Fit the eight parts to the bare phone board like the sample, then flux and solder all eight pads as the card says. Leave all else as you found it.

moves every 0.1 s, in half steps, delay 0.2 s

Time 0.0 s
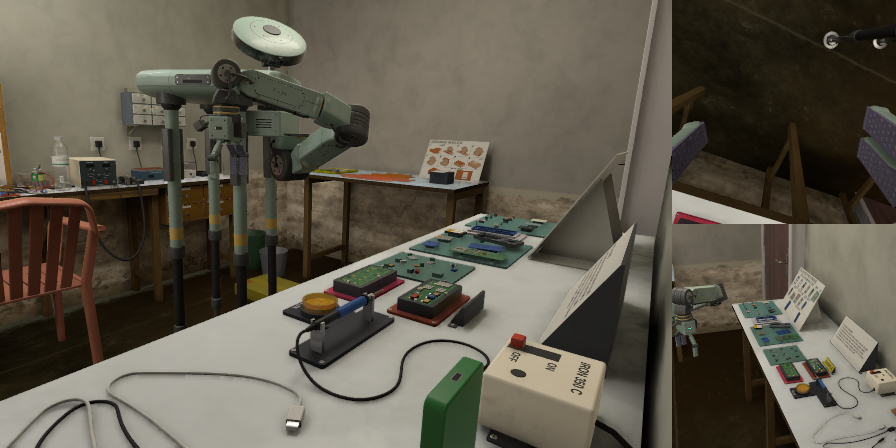C512 R434527525500600500523500597120e513492561

hold
R500494500
R500480500e500482500
R500464500e500464500
R498454500e500454500
R500460500e500458500
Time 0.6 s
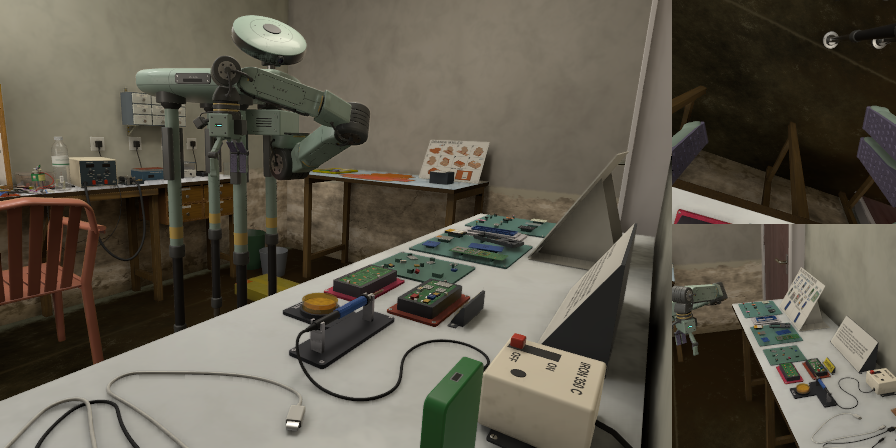C512 R434524525500600500523500597120e512491561

R500470500e502468500
hold
hold
hold
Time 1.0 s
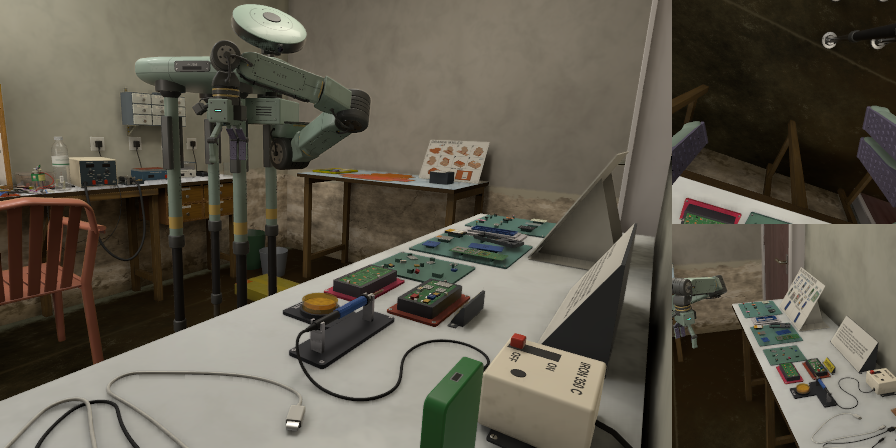C512 R434516526500600500523500597120e513482561

hold
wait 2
B501497499
B502494497
B503489494
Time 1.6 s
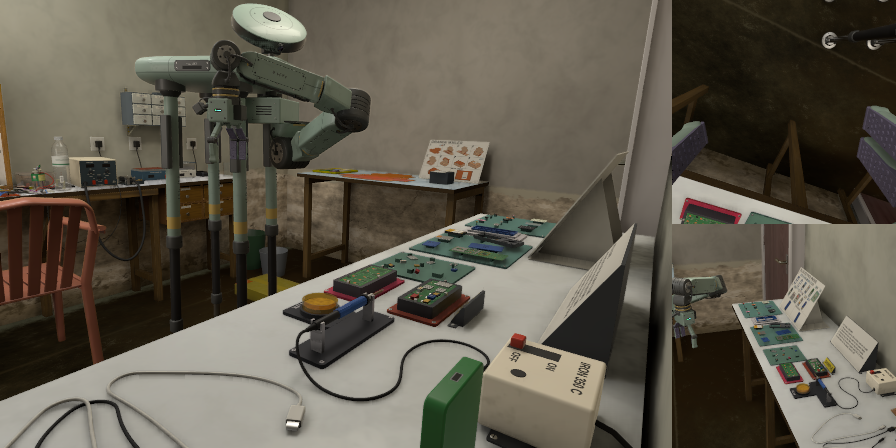C512 R434516525500600500523500597120e513482561

B504485492
B505481490
B507478489
B508475487
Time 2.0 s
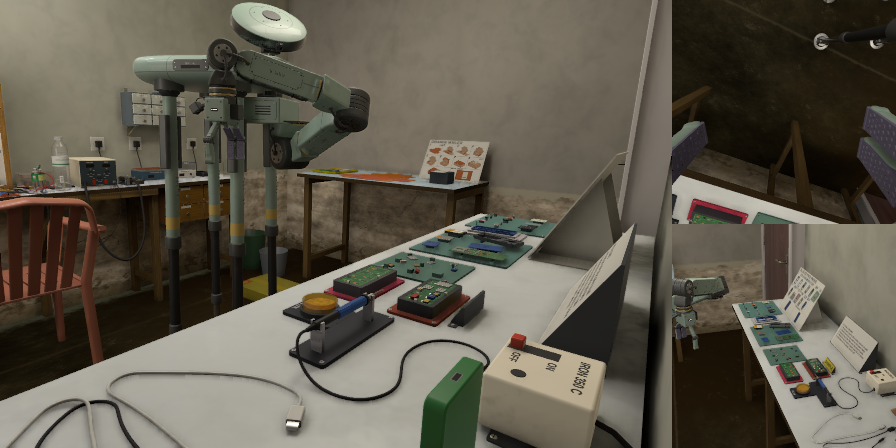C512 R432516521500600500525500597120e512482555

B508471485
B509468483
B510465482
B511463480
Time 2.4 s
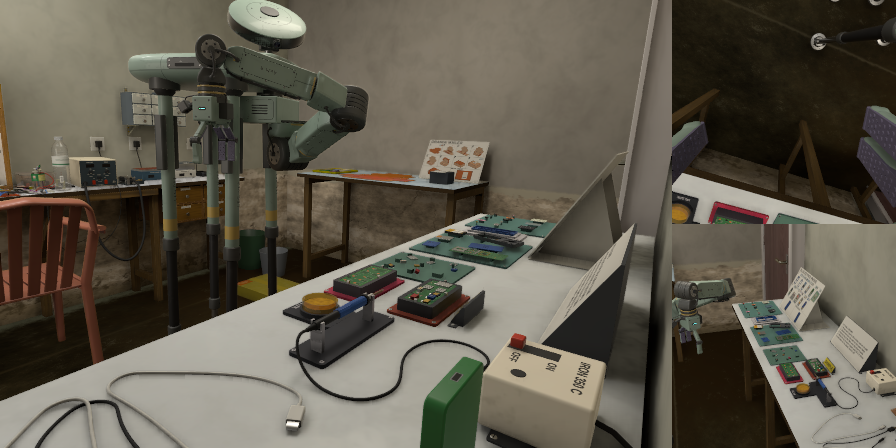C512 R427516508500600500529500596120e508482536

B511461479
B511458478
B512456478
B513454477
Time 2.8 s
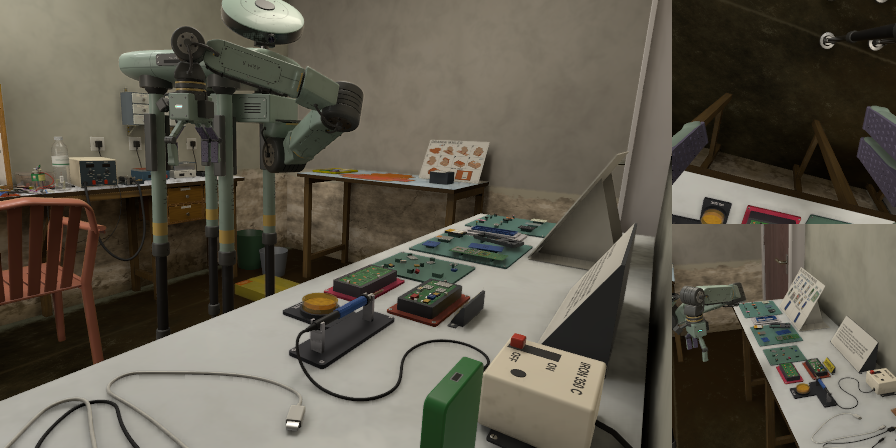C512 R420516490500600500534500594120e502482513

B513455476
B513453475
B513453476
B513453476
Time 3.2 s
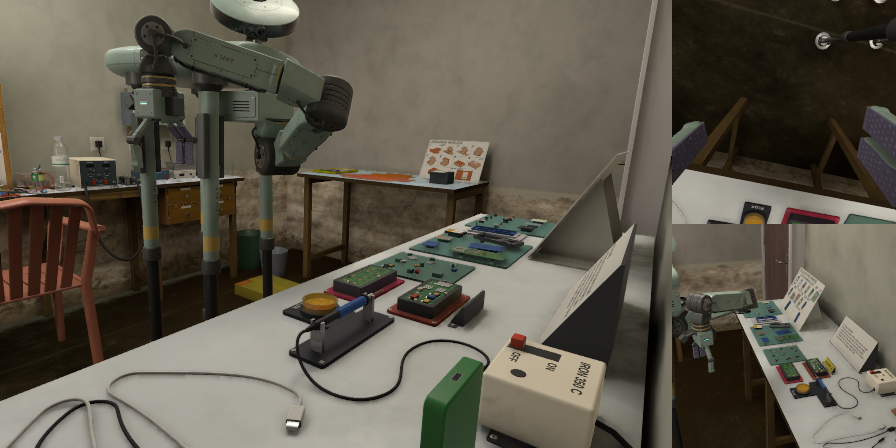C512 R412516473500600500540500592120e495482493

B513454476
B512455476
B512456477
B512458478
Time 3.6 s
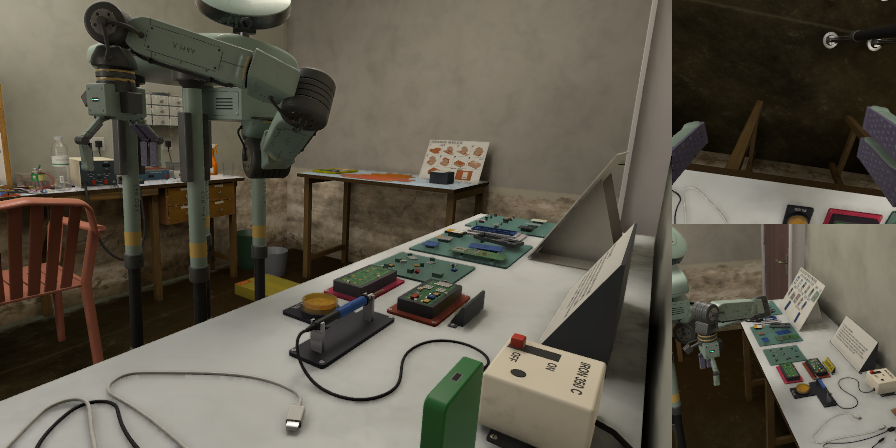C512 R400516452500600500546500589120e485482468

B512460479
B511462480
B510465482
B509467483
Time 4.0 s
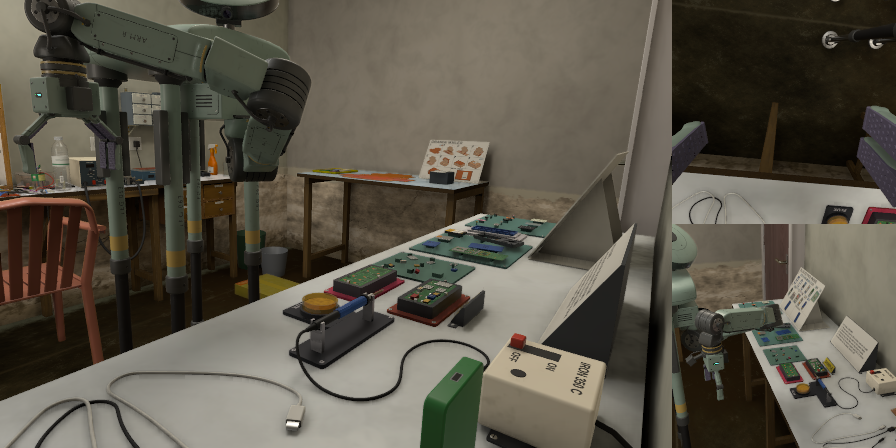C512 R387516433500600500552500585120e472482439

B508470484
B507474486
B507477488
B506481491
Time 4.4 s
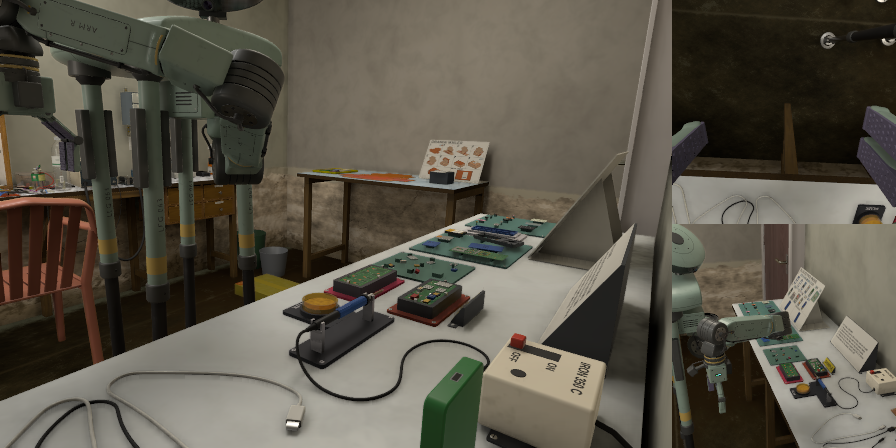C512 R378516421500600500556500583120e465482427

B505485492
B503489494
B502493496
hold
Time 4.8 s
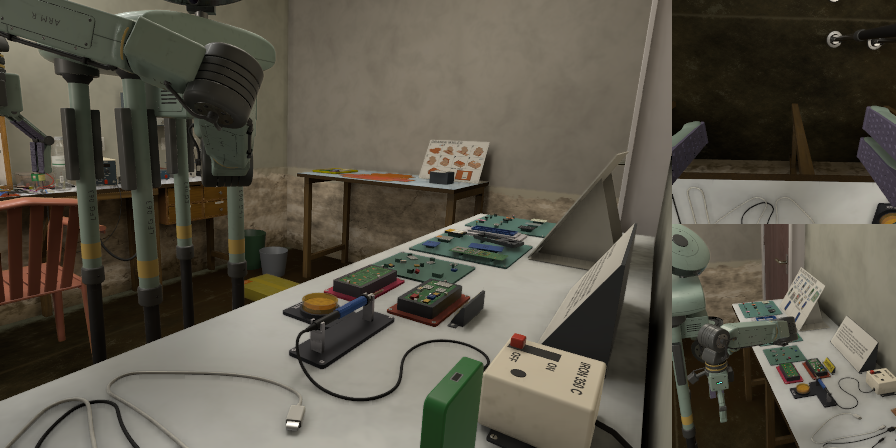C512 R372516414500600500559500581120e459482416

hold
hold
hold
hold
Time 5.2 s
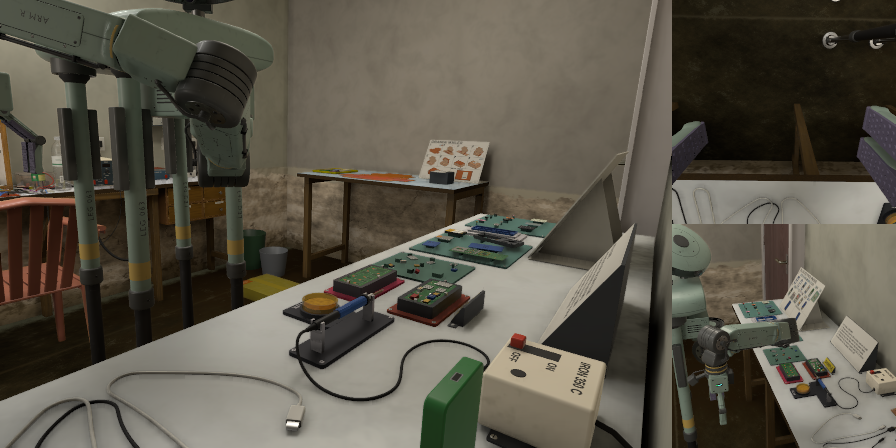C512 R371516412500600500559500581120e457482414

R515500494500496502500
R534500484502492502500
R561500474503486504500
R584500466503482506500
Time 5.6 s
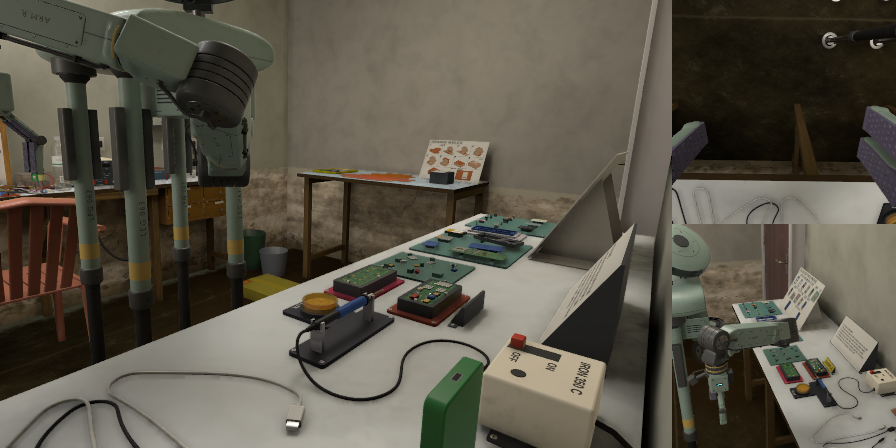C512 R373516412499600500558500582120e461483415

R605500463505478507500e610504541
R618500465505474507500e616500556
R627500469505472507500e618510564
R626500480503472508500e608522568
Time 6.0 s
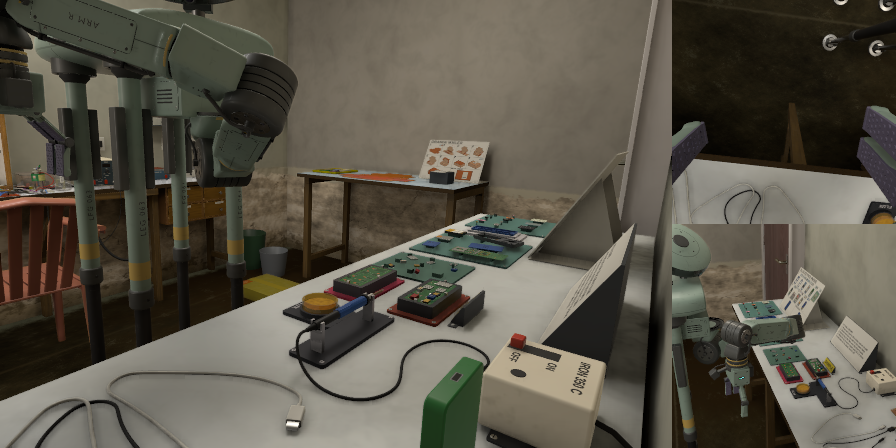C512 R391516405495600503546500589120e482484423

R631500485503470508500e610504590
R631500493504470510500e603506599
R630498501504470510500e594508604
R629500508504470510500e583506614
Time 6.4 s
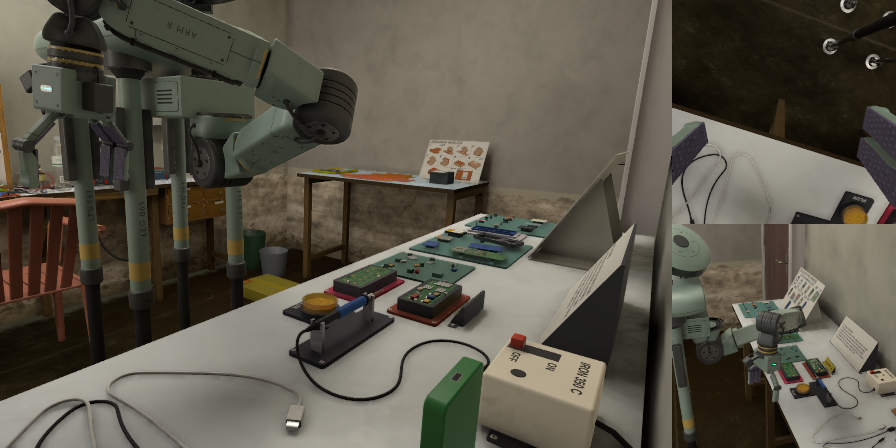C512 R418516401487599503526500596120e504487441

R628500514502470510500e571510616
R629500522502468510500e563522617
R628500528502468510500e553512629
R623500533501470508500e538506625
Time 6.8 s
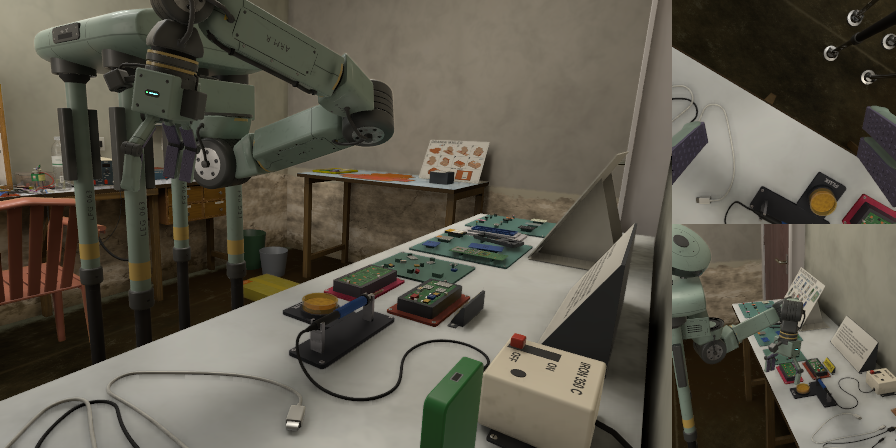C512 R441516403480598501508500600120e516489459

R622500541499468508500
R621500547500468510500e520520626
R618500552498468511500e509512630
R612498557498468511500e500514624
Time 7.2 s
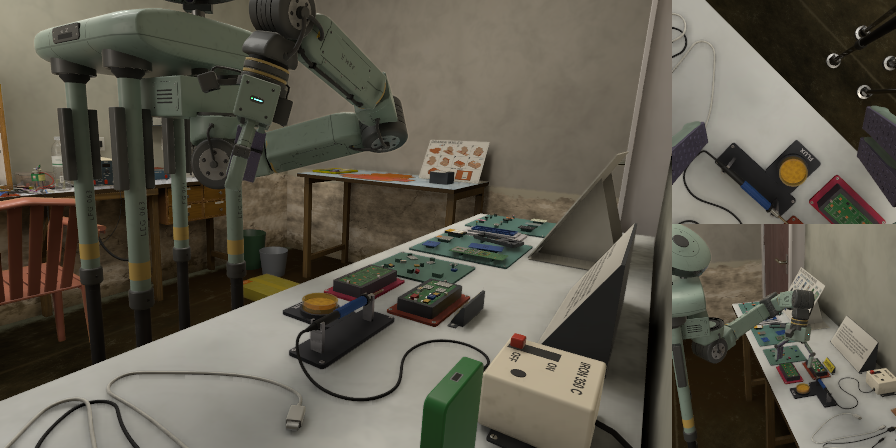C512 R468516411473596495484500599120e525493486

R612500565497468509500e494528616
R610502569497468509500e483518618
R607500576495468509500e472508616
R598498579495470509500e468512604
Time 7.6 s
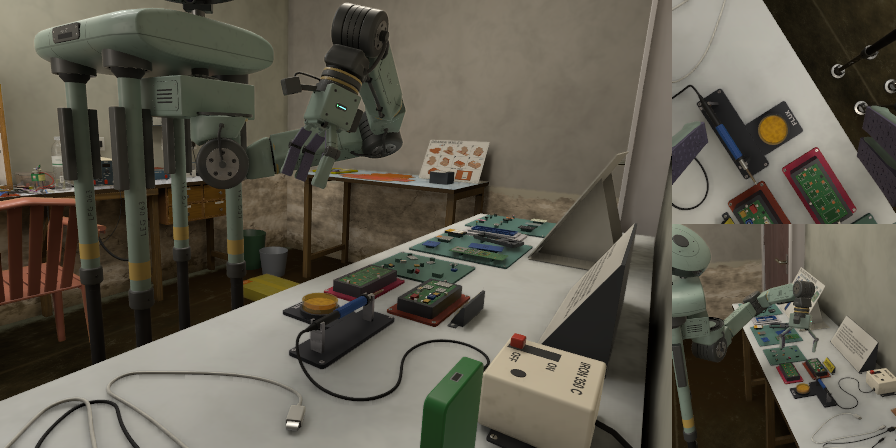C512 R494516425467593485459500591120e524499518

R595500588495468509500e465526599
R590500591495468509500e453504599
R582500596495470507500e445498598
R577498603495470507500
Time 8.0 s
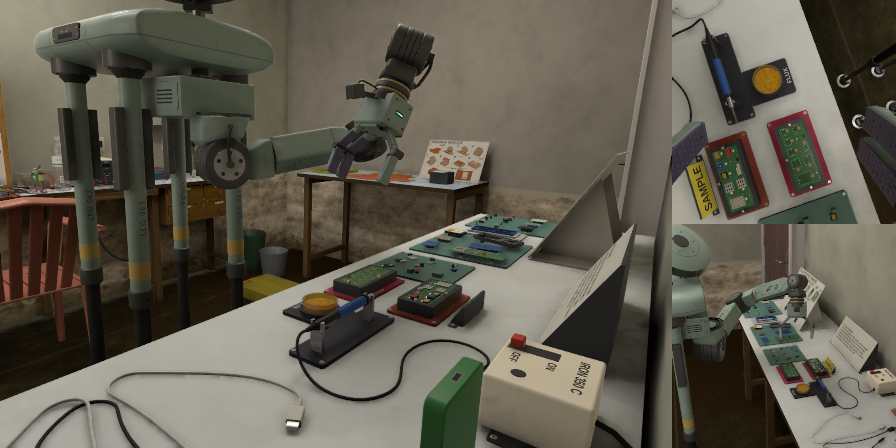C512 R514516442465590473440500580120e516502540

R564500597495474505500e447506573
R555500588495476505500e446494565
R537500565496482503500e457492547
R523500545498488502500
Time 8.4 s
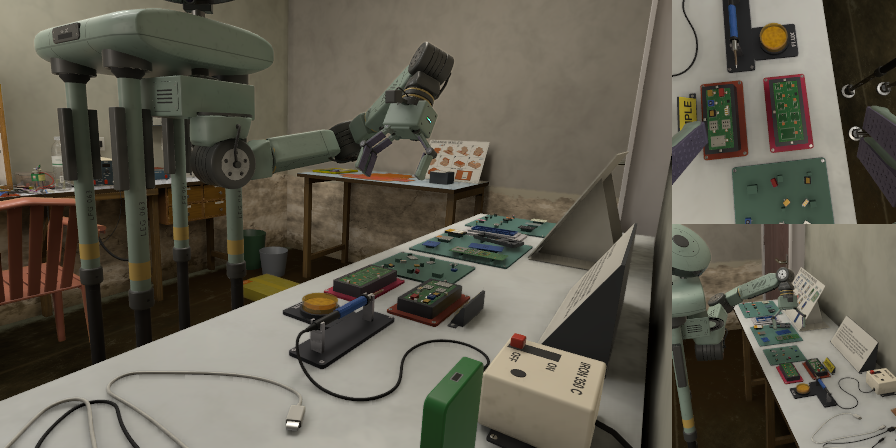C512 R528516461467587463426500567120e507503553

R509502519
hold
R500500500
hold
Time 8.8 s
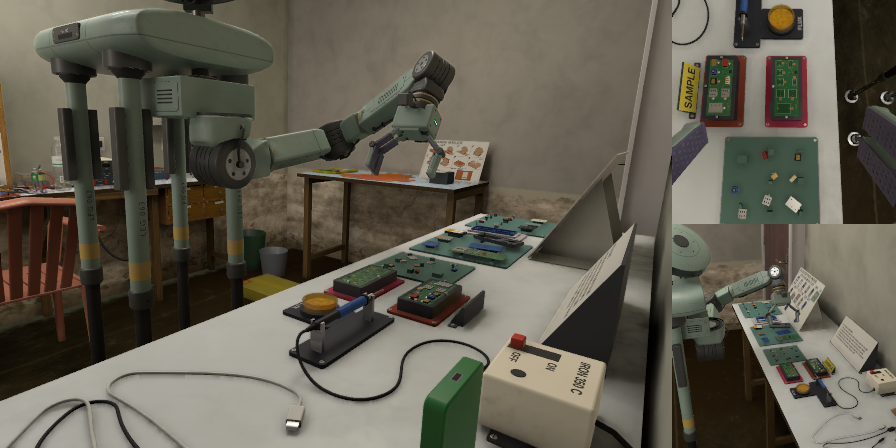C512 R533516471469585458420500560120e501502560

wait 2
R507510503
R514524510502500498500
R525542518504500497500
R532556523506500497500
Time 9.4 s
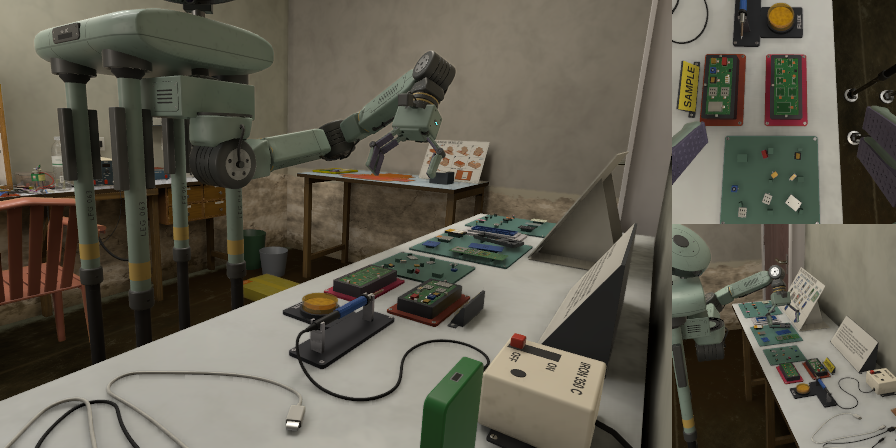C512 R534517472469586459420500560120e501504560

R537566527505500495500
R539570530505500495500
R541568530505500495500
R539566528507498495500
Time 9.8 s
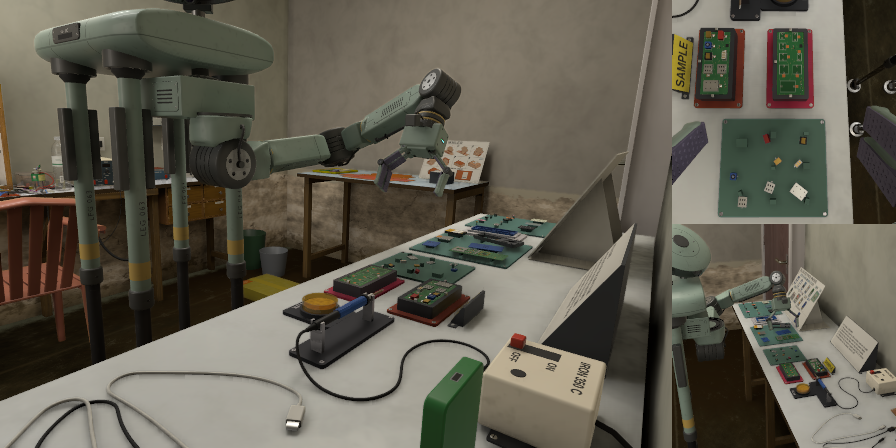C512 R540527476471587461420500560120e501508561

R537566528507498495500e498516502
R537562527505500495500
R530548522505500495500
R521532515
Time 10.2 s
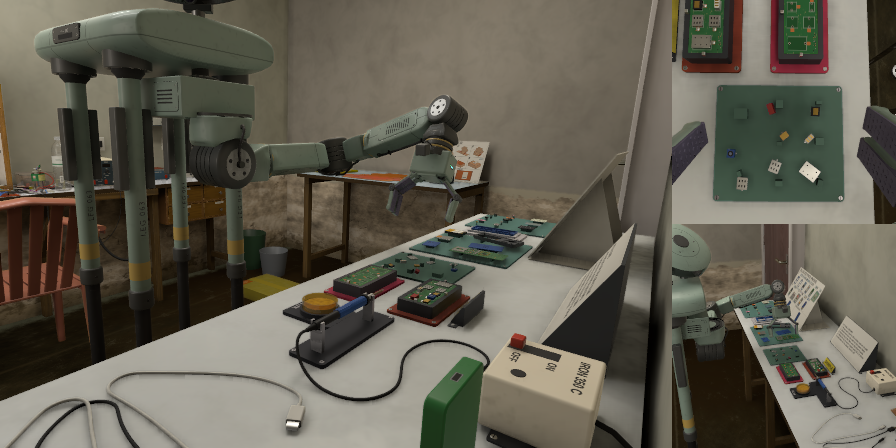C512 R548542482473590465420500560120e500514562

R509516509
hold
hold
hold
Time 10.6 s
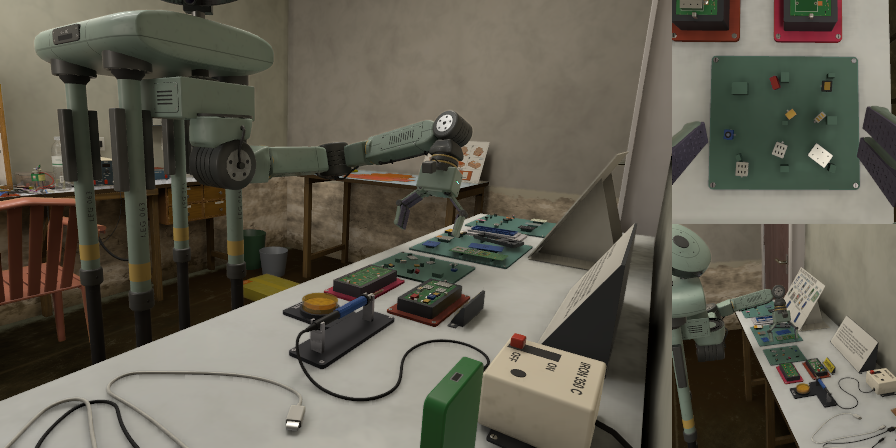C512 R553549486475591467420500560120e500516562

hold
R496494499504512497460
R489488498505528495460e509464491
R481488495509550491460e506426489
R475494494512568484460e511418480
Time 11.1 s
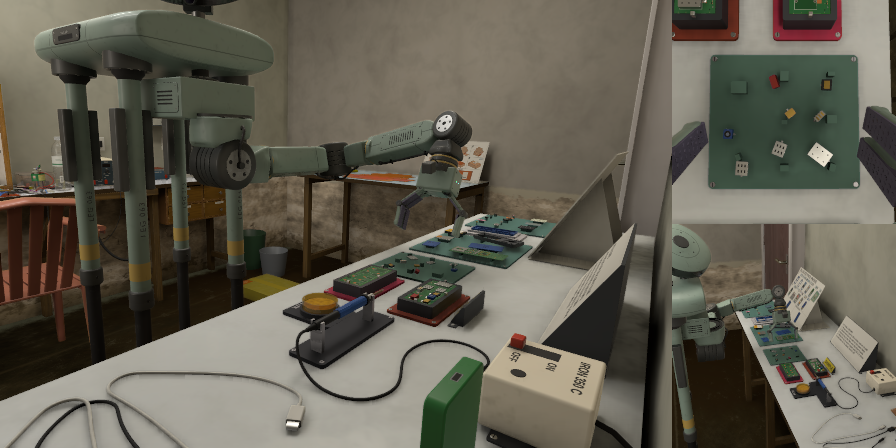C512 R552549486475592469422500562119e501516562

R468498493511582482460e505424481
R468500493509586480460e503446483
R469498495505588479460e494448491
R470500493500586478460e490466500
